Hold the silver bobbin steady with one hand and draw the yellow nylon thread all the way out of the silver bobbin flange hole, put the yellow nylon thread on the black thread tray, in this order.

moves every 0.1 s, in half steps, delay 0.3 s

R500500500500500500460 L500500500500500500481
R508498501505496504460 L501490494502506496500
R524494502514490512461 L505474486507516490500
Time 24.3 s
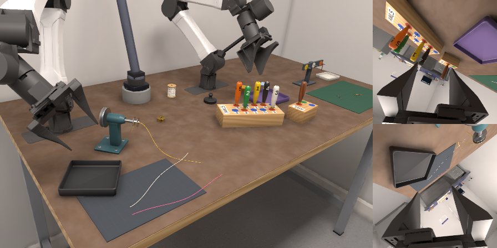C528 R451585396573563474564450558075 L566583508535569437568528568075

R548494507523480525500 L511454465511532475500
R575496515529468540500 L520428439510548456500
R593500529532460554500 L521418417509562441500
R599508547532456564500 L518424405507566435500
R594512565527456574500 L513432396507570431500
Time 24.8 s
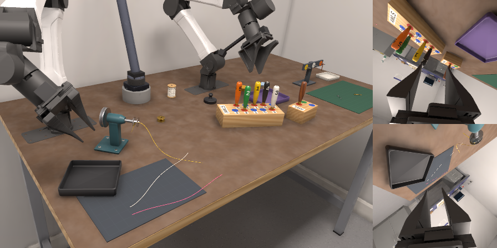C528 R455584396572567481562450560031 L566581505532570436573524563056

R585510576521456579500 L507438388504570428500
R571506584512458581500 L497442381500570426500
R556502588505460578500 L487444373497570425500
R537500582500466572500 L473444368492570424500
R520500575496470565500 L461446362487568425500
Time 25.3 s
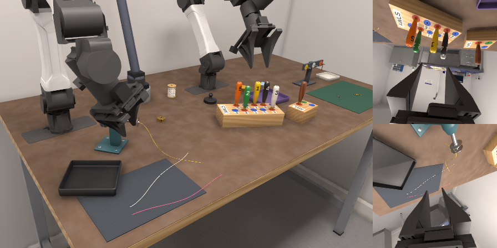C528 R478584404550586510553460575031 L564572489523566428596496528056

R508504561495476558500 L446452361485568425500
R498510548495482551500 L430464363483568426500
R490516534496488542500 L416476371481566430500
R484520522499494533500 L403488380479564431500
R482518513500498524500 L392496393477560435500
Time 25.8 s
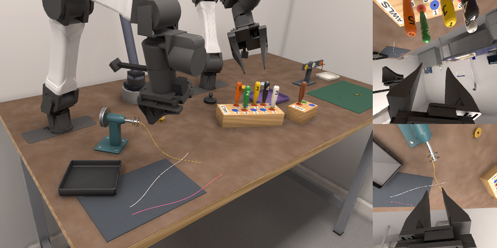C528 R489584418516597517543478587031 L555569469512560421592463486056

R486512505500500517500 L384502406476558436500
L377512419474554440500
L371514431473552443500
L365514440470550445500
R498504501 L359514449467548448500
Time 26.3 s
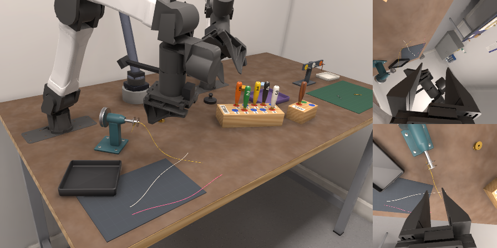C528 R488586422502599517542484589031 L534569450497551414563434458056

L357516460465546452500
L358524472463544453500
L367528483464540457500
L378532492465536462500
L394532498466530468500
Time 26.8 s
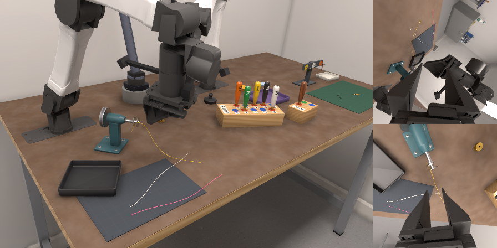C528 R488587422500599517542484589031 L508574441481544412527416453056

L410530499468526474500
L430528496471520481500
L448526493477514485500
L466520488480508490500
L477510485484504495500
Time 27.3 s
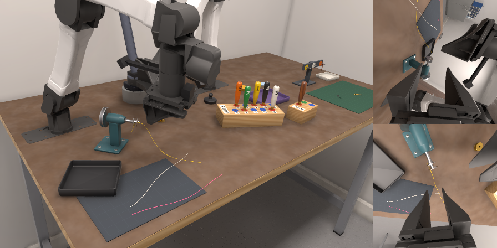C528 R488587422500599517542484589031 L486582441469537412500408461056

L485502486
hold
hold
L495494496
L496496498494500499500
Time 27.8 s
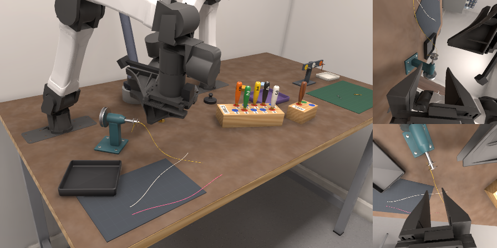C528 R488587422500599517542484589031 L481586439466532412494405468056

hold
L496500498
hold
hold
R497514502499502506500 L495502489497500500500
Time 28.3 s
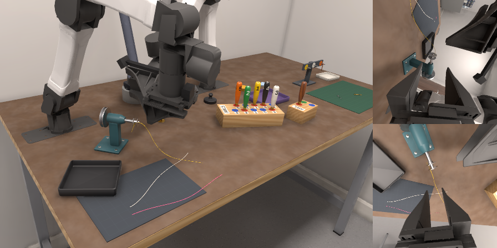C528 R488587422500599517542484589031 L480585439465530411495405470056

R495532504499504508500 L487500472497502502500
R493552508500508510500 L484512457502502503500
R490570510499512513500 L479526444508504504500
R493578510499516513500 L474532434511504505500
R497582510498516511500 L478540432514504505500
R503578508497514510500 L478546439
R504574509 L479546448
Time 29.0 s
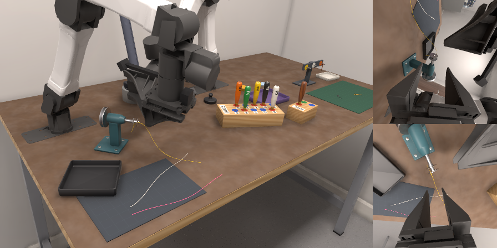C528 R486591423497598518545485588031 L479587434465530411495405470056

R506562508 L481538460
R506550505496504501500 L485528469
R507536502 L491520477507502500500
hold
hold
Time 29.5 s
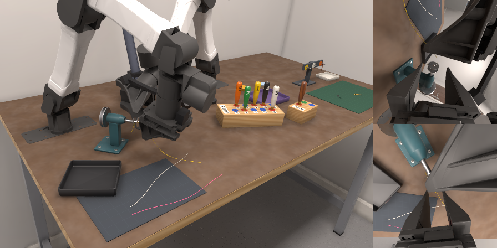C528 R484601425494598519551487585031 L476591425463533413496406466056

hold
R501516502498502504468 L501516492506500501466
hold
hold
hold
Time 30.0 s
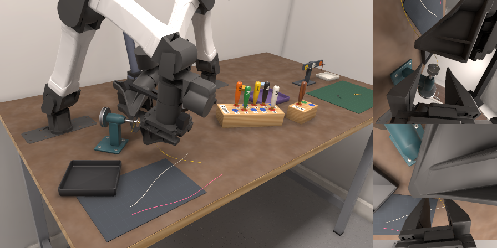C528 R485603425496598518552487585031 L474592423463533413496406466056

L501510492503500500495
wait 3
R504502502 L501506494
R513488501501502504500 L500502500500500500500
R527476500500502503500
R543464498500502500500
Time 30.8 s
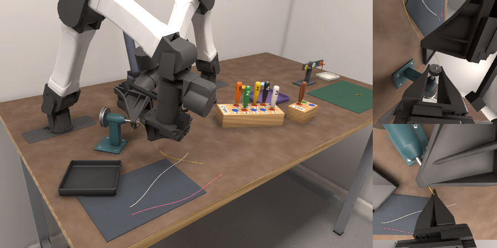C528 R486603425496598518552487584000 L474592423463534414496406465024

R553462498 L500502500
R554468500501502502500
R556476502505502504500
R554482503
R552486507506502505500
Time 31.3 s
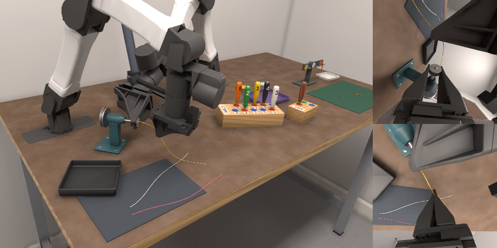C528 R493598423500599516552487584000 L474592424463534414496406465024

R549488509
R537492513
R525496514
hold
hold
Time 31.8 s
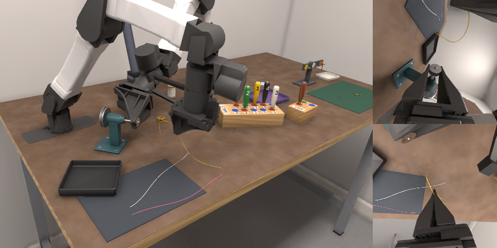C528 R503595421501599515552486584000 L474592424463534414496406465024

R499504516
hold
R502504513505502504500
R504504512
R504496509504500499500 L502502499500500500536
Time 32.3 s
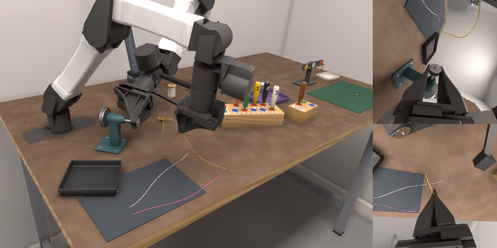C528 R505594422499599516552487584000 L474592424463534414496406465024

R502468503500498490500
R496438491493494480500
R479412468484486472500
R461388447474478464500 L502500503
R443378428465466462500 L507494512
R425388411460458465500 L512488526
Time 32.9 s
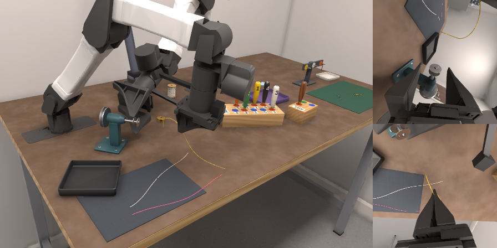C528 R505593421500599516552487584000 L474592424463534414496406465060

R409410403454448474500 L519484540500498500500
R401432401452440485500 L526474556
R394446402451434494500 L532460568501496502500
R389452403448430501500 L534446577501496502500
R385454403445426506500 L536432583
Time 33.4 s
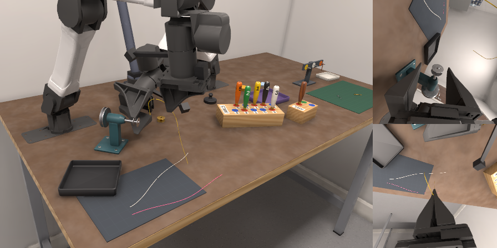C528 R494573410519598501535492593000 L475594426463536414494407463060

R378458408444424511500 L532420578
R374462412443422520500 L525408558501498502500
R372466415443420527500 L518408539498498501500
R372474423443420534500 L512434526
R378480431445420540500 L507460517
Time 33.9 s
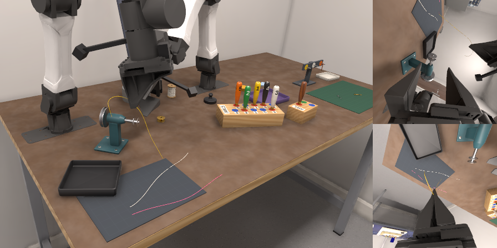C528 R477567398522596485506514599000 L480584437462534414496406465060

R390486441451426541500
R407488451456432542500
R428490459463442537500
R445494466469452532500 L500478503
R463496473476464528500
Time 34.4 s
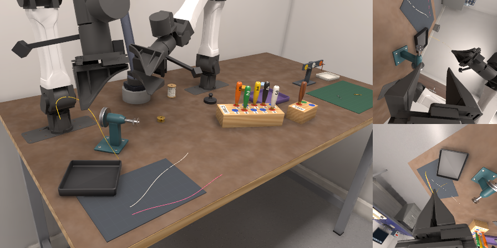C528 R454564388517593467466536587000 L482572442462532413497406466060

R474496477481474521500
R484494482
R488494484489490508500
hold
R491494491
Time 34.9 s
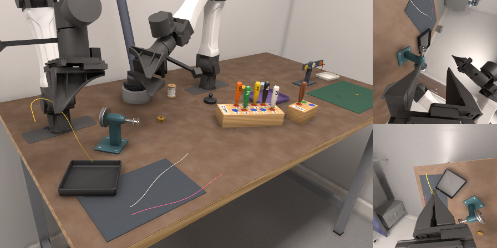C528 R443564384511590458439540569000 L482574442463535414495407464060

hold
hold
hold
hold
hold
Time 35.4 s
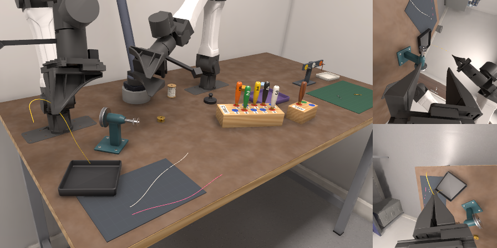C528 R443564383511589456435540565000 L482574442463535414495407464060

hold
hold
hold
hold
hold
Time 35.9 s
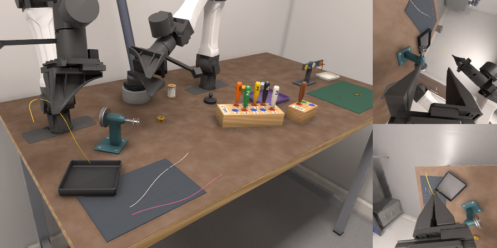C528 R443564383511589456435540565000 L482574442463535414495407464060

hold
hold
hold
hold
hold
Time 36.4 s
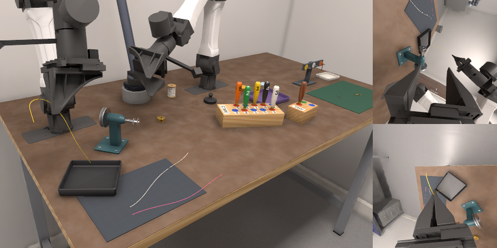C528 R443564383511589456435540565000 L482574442463535414495407464060

hold
hold
hold
R497500500496498495500
R502504503496496488500
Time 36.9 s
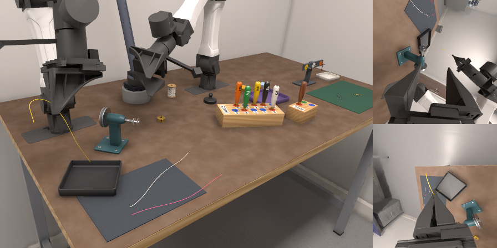C528 R443564383511589456435540565000 L482574442463535414495407464060

R503512510496492478500
R505520514495490469500
R509526519493488463500
R516534518491488457500
R526542518493494456500
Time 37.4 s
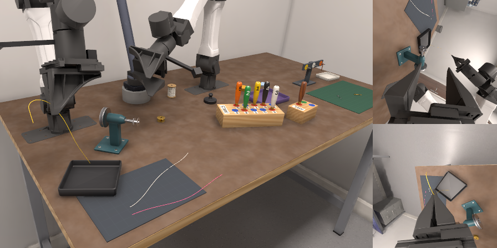C528 R442565384514588456436542564000 L482574442463535414495407464060

R535552517495500456500
R539558513496510461500
R540566508500520466500
R544572505502528469500
R548574505504534468500
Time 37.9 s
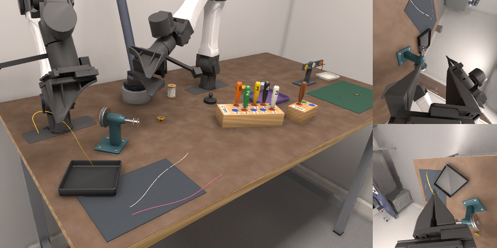C528 R442573389531584455444555562000 L482574442463535414495407464060

R550574503506542468500
R546574501510548466500
R543568498511554465500
R540560498512558462500
R536554498512560459500
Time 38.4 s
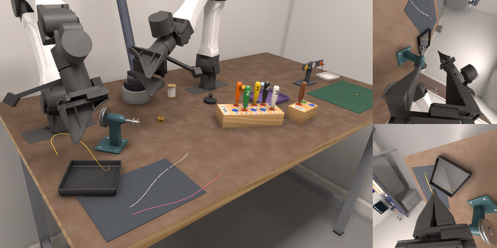C528 R449587393538581456460558571000 L482573442463535414495407464060

R534548500513562456500
R527546500515566452500
R524542502518568450500
R518538504522568445500
R514532505525570440500
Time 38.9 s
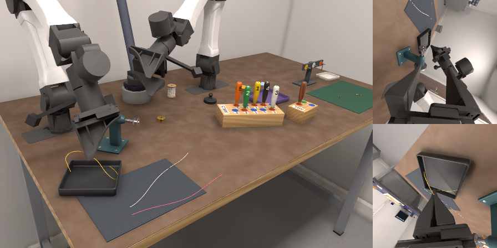C528 R455598395539579453491554584000 L482573442463535414495407464060

R505526504526570437500
R498520504526570434500
R492514503526564437500
R491508504522556442500
R495504504519544451500
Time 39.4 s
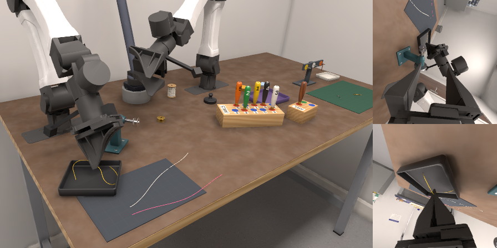C528 R456605396542575448535539585000 L482573442463535414495407464060

R498504504515532462500
hold
R505502504506510481500
hold
hold
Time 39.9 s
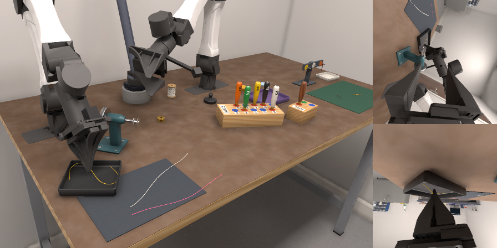C528 R452606396544570444566517573000 L482573442463535414495407464060

hold
R504500502500502493522
hold
hold
hold
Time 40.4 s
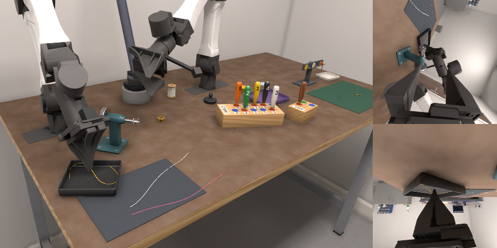C528 R453606396546569444568513572001 L482573442463535414495407464060

hold
hold
hold
hold
R503494500
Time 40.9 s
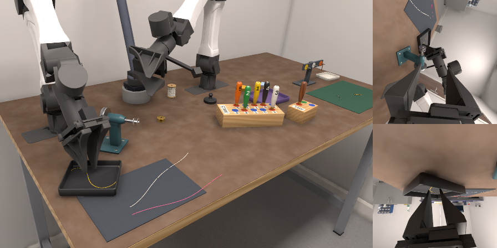C528 R453606396546569444569512571022 L482573442463535414495407464060

R500474503500500497500
R496450505
R491424511502500499500
R488400514500498500500
R486390518
R481398529504496505500
R478410534508494507500
R475424538
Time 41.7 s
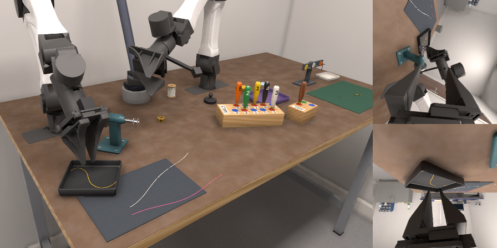C528 R453598396546567442569513571022 L482573442463535414495407464060

R476436535509494509500
R478450531
R483466527
R487478522509496506500
hold
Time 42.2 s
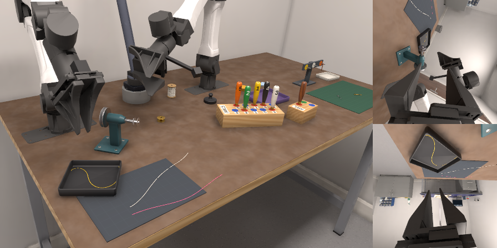C528 R451579398547566441569515571022 L482573442463535414495407464060

hold
R496492508
hold
hold
hold
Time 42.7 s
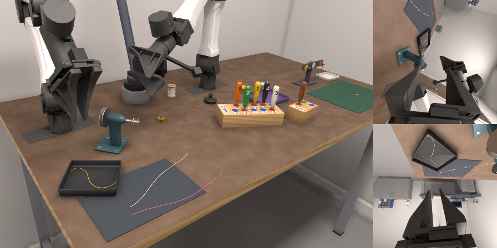C528 R449576400546568443568514572022 L482573442463535414495407464060

hold
hold
hold
hold
hold
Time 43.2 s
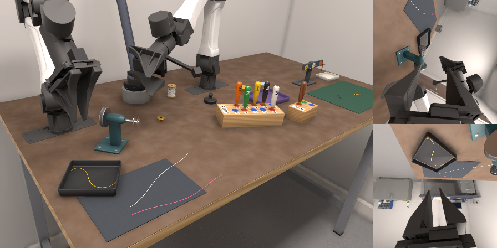C528 R449576401545569444567514572022 L482573442463535414495407464060

hold
hold
hold
hold
hold
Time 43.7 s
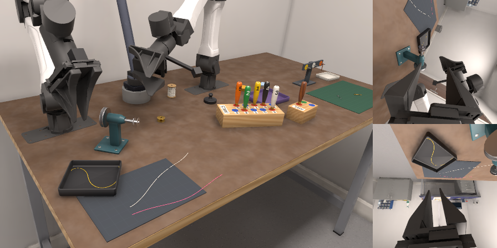C528 R449576401545569444567514572022 L482573442463535414495407464060

done
